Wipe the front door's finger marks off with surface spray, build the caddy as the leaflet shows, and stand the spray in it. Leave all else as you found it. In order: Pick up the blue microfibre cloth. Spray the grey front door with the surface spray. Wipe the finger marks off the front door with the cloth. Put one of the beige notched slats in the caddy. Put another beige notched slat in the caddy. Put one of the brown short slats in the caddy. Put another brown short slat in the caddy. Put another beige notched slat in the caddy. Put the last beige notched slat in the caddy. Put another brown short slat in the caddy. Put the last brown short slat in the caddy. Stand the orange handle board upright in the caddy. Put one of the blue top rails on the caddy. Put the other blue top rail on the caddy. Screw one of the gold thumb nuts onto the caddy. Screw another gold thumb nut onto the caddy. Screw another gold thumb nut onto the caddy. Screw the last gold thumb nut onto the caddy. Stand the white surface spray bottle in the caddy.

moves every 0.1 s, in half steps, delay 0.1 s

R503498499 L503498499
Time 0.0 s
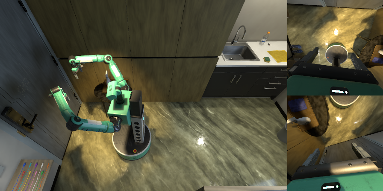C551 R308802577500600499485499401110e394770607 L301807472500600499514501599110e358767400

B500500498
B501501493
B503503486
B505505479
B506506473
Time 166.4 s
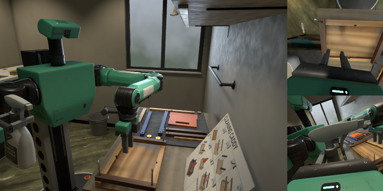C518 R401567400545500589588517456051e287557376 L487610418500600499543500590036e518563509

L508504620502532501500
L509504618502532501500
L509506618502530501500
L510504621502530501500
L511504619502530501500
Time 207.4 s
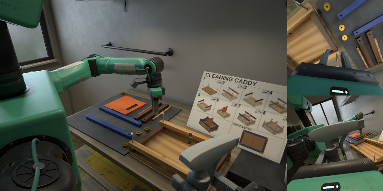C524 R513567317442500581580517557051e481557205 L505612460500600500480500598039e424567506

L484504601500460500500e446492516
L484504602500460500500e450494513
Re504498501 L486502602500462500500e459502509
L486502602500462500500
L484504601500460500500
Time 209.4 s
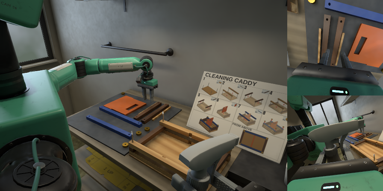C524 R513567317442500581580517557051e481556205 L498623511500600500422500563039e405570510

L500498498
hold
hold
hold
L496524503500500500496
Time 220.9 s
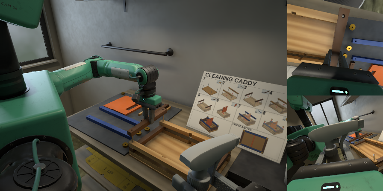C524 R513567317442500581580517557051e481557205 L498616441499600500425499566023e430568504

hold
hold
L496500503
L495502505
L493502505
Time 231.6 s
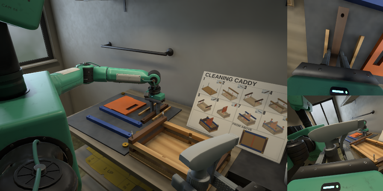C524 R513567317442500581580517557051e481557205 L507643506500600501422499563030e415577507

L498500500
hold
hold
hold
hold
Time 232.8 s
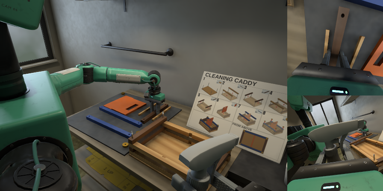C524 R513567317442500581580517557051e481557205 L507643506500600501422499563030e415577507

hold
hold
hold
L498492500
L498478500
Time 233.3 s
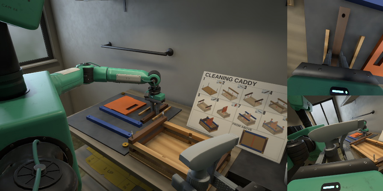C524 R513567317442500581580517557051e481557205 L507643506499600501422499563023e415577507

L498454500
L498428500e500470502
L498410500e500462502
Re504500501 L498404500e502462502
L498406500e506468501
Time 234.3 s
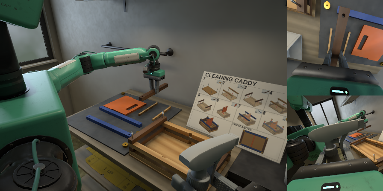C524 R513567317442500581580517557051e481557205 L507609506500600500422499563023e415564508

hold
hold
L513498459
L530496417
L541494399500502500500
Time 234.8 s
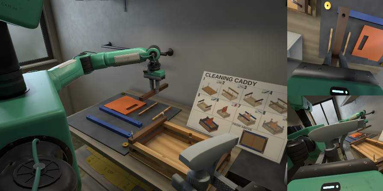C524 R513567317442500581580517557051e481557205 L509609501500600500422500563023e419564507

L541494399
L537496402498502498500
L535496400
L537494400500502500500
L539494400500502500500
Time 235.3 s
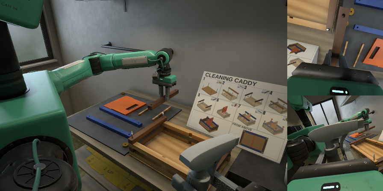C524 R513567317442500581580517557051e481557205 L520608474500600500423500564023e434564502

L537496402e567490466
L536496404e565492464
L535494402498502500500
L537496402
L537496404
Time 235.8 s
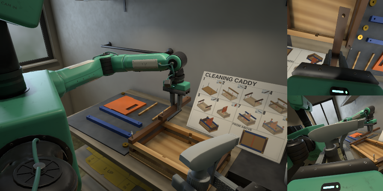C524 R513567317442500581580517557051e481556205 L531607447500600500424500565023e453563491

L537496404500502498500
L537494402
L537494400
L537494402500502500500
L537496404
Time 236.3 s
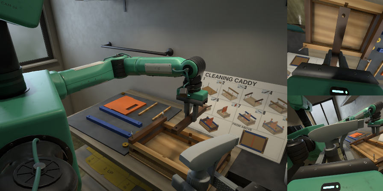C524 R513567317442500581580517557051e481556205 L542606421500600500425500566023e470562475

L537496404
L536494406500502498500
L531494415
L526496430
L519500448502500500500
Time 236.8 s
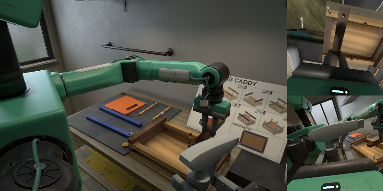C524 R513567317442500581580517557051e481556205 L552606397500600500426500567023e483560455

L513504461
L506518477
L500528490
L498522498
L498508500
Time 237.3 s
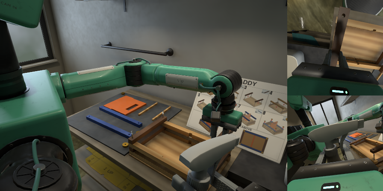C524 R513567317442500581580517557051e481556205 L555610389500600501426499567023e486562449

hold
L496498501
hold
hold
hold
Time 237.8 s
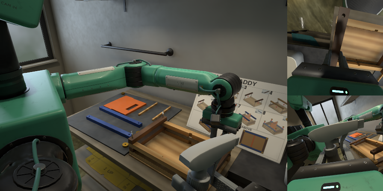C524 R513567317442500581580517557051e481556205 L556611389500600501426499567023e486563450

hold
L496504503
L497510505
L496510503
L496508503
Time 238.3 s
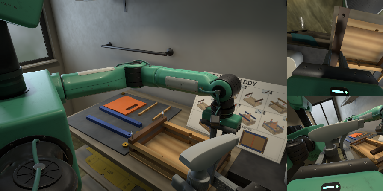C524 R513567317442500581580517557051e481556205 L555613389500600501426499567023e485564450

hold
L494500503
L496498501
L500498498
L500498500
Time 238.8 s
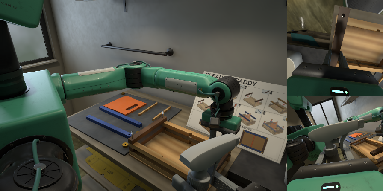C524 R513567317442500581580517557051e481556205 L555614389500600501426499567023e485564450

L499498504
L494500503
L492500499
L498500498
L502498502
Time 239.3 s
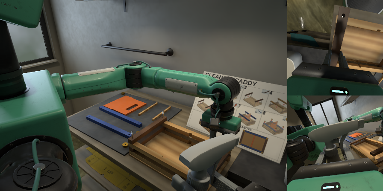C524 R513567317442500581580517557051e481556205 L555614389500600501426499567023e485564450

L500500502
L496502503
hold
L496498501
hold
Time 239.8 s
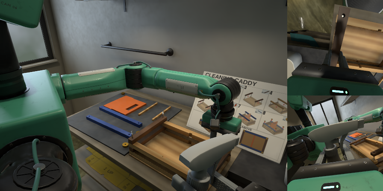C524 R513567317442500581580517557051e481556205 L556615389500600501426499567023e485565450

hold
L496504501
L494508501
L494508503
L495504505
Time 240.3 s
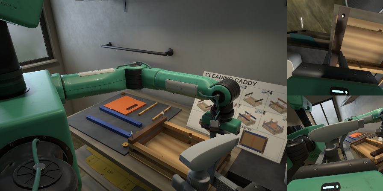C524 R513567317442500581580517557051e481556205 L555616389500600501426499567023e485565450

L494502501
L495502497
L500502498
L502502502
L501502506
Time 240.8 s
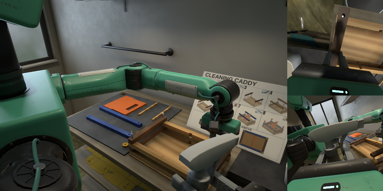C524 R513567317442500581580517557051e481556205 L556617389499600501426499567023e486566450

L493500507
L492498503
L493498497
L497500496
L502500500
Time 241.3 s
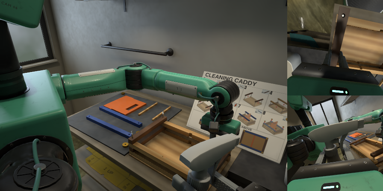C524 R513567317442500581580517557051e481556205 L555618389500600501426499567023e485566450

L500500502
L496502503
L494502503
hold
hold
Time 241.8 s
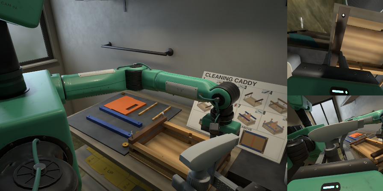C524 R513567317442500581580517557051e481556205 L555618389500600501426499567023e485566450

hold
hold
hold
hold
hold
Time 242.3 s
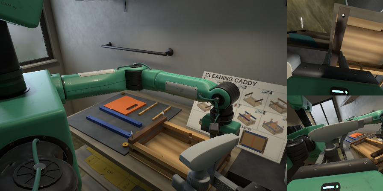C524 R513567317442500581580517557051e481556205 L555618389500600501426499567023e485566450

L496522501
L496546501
L496544503
L496524503
hold
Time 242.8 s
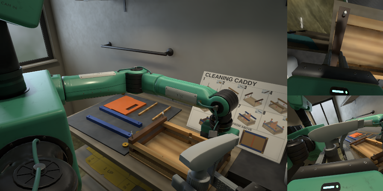C524 R513567317442500581580517557051e481556205 L555626389500600501426499567023e485571450

hold
L496498501
hold
hold
hold
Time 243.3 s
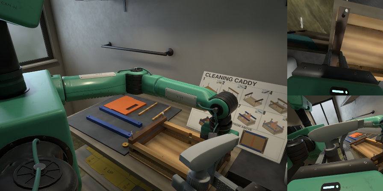C524 R513567317442500581580517557051e481556205 L555627389500600501426499567023e485571450

hold
hold
hold
hold
L496498501500500500510
hold
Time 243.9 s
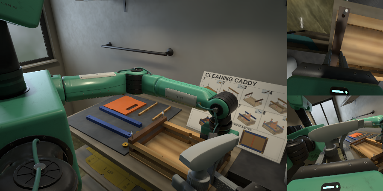C524 R513567317442500581580517557051e481556205 L555627389500600501426499567023e485571450

hold
hold
hold
hold
L498452500
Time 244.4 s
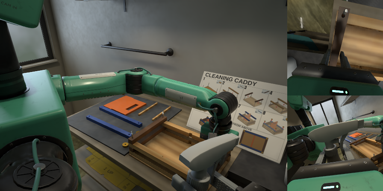C524 R513567317442500581580517557051e481556205 L555627389500600501426499567033e485571450

L495410505
L484406523
L470430546
L456458571498500500500
L447478589498500500503
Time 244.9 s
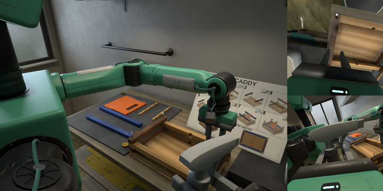C524 R513567317442500581580517557051e481556205 L551609396500600501426499567033e481561460

L441488598498502500500
L440488596
L440490596
L442490596500500500500
L441492598
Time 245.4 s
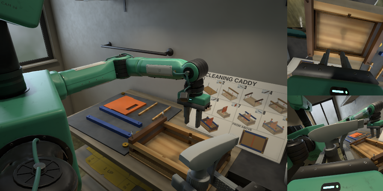C524 R513567317442500581580517557051e481556205 L536606421500600500426500567036e463562482

L441496598
L441500598
L442502596
L440502596
L441502598500500500503
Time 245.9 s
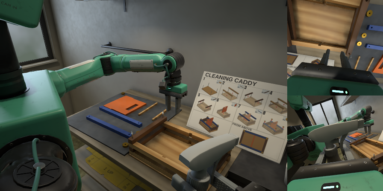C524 R513567317442500581580517557051e481556205 L523606445500600500426501567036e446563496

L441504598
L441504598
L441504598
L441504598502502500500
L441508598
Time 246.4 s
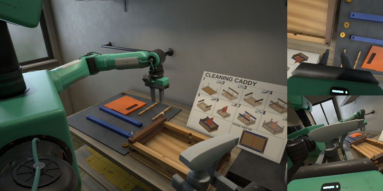C524 R513567317442500581580517557051e481556205 L506607473500600499426501568039e417565508

L441512598e422498516
L442514598
L442514596
L442516596
L444518595
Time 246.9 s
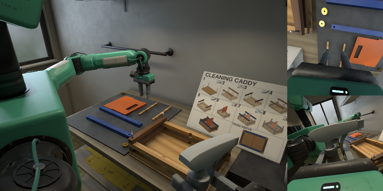C524 R513567317442500581580517557051e481557205 L490611499500600500427501568039e397566510

L449516587
L454514573
L462512560
L472508546
L483504528
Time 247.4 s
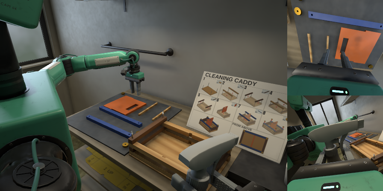C524 R513567317442500581580517557051e481557205 L479615519500600499427501568039e386567510

hold
L498498500
hold
hold
hold
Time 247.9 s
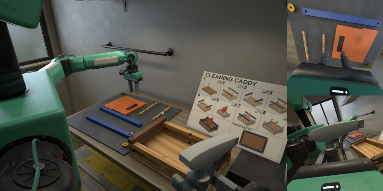C524 R513567317442500581580517557051e481557205 L477615521500600500427500568039e385567510

hold
L499500496
hold
hold
hold
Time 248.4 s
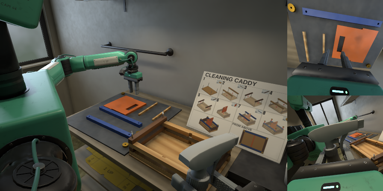C524 R513567317442500581580517557051e481557205 L477615521500600500427500568039e385567510

L498528500
L498560502e502510500
L496574503e502512500
L496572503
L496574503502500500500
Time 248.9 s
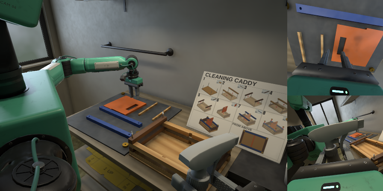C524 R513567317442500581580517557051e481556205 L477628521500600500427500568039e385570510

L498568502
L498550500
L498526500500500500500
L498516500
L498514500
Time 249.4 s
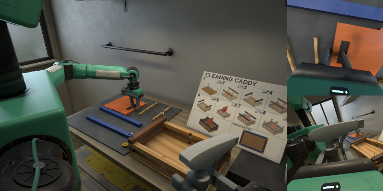C524 R513567317442500581580517557051e481556205 L477641522499600500427499568039e386573510

L498510500
hold
hold
hold
L498498498500500500461
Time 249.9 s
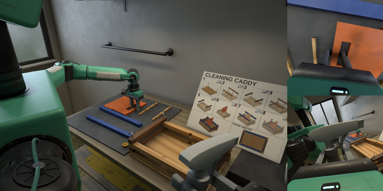C524 R513567317442500581580517557051e481556205 L477643522499600500427499568039e386574510

hold
hold
hold
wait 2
L498492500
L500482500
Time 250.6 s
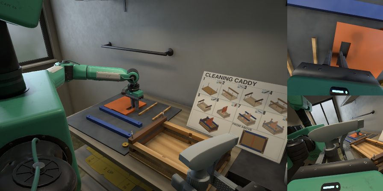C524 R513567317442500581580517557051e481556205 L477643522499600500427499568022e386574510

L500466500
L498450498
L498434498
L498424498
L498418500
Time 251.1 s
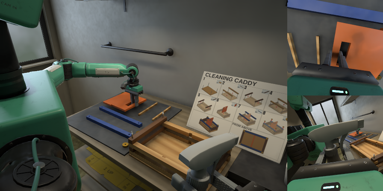C524 R513567317442500581580517557051e481556205 L477632522500600500427500568022e385570510

L498418500
L498418500e509472503
L500416498502500502500
L498436498
L498468498
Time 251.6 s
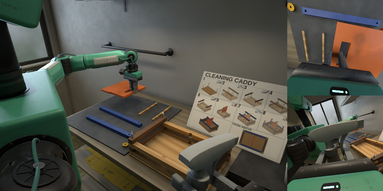C524 R513567317442500581580517557051e481557205 L477611522500600500427499568022e386565510

L498490500
hold
hold
L512470467493500493500
L527442434485500484500
